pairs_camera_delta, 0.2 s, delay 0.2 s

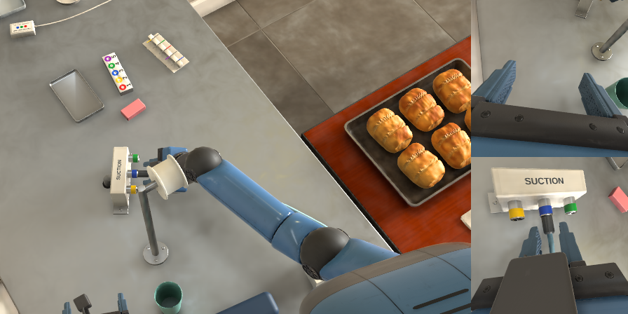R -190 37 1763, -56 9 82, 0 -99 11, 30. L -278 295 1552, -21 -32 92, 97 -14 17, 94. Base. Camera 2426, 0 -49 -87

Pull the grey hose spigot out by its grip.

R: position x=-5 y=+1 z=+7 | L: position x=+0 y=+0 z=+0
